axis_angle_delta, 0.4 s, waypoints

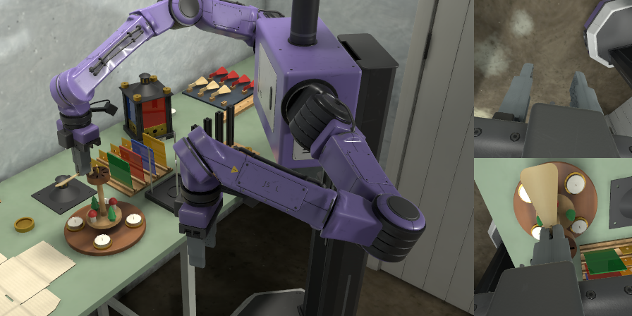R 576 51 216, 2 2 -100, 68 -73 0, 2. L 330 430 270, 0 0 -100, -43 -90 0, 46. Base. Camera 400 1203 986, -14 -82 -55, -99 15 2

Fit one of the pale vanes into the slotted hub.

right position: -0.1 0.0 -1.2; rotation: -0.10 0.99 0.00 0.5; gripper: 0.0
left position: 0.0 0.0 0.0
base: 0.0 0.0 0.0
